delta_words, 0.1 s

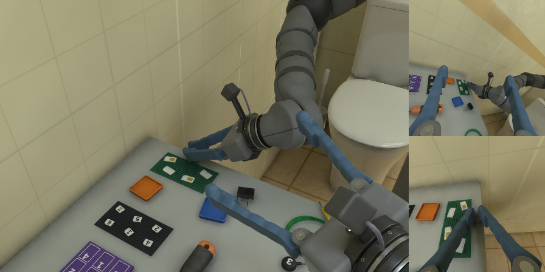R -29 550 630, -73 57 37, 46 0 89, 7. L 65 310 339, -52 7 85, 78 -36 51, 124. Camera 568, -1 63 78, 100 1 0

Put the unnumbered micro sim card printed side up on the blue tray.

R right 1 down 2 away 1 cw 11 open 1 L right 0
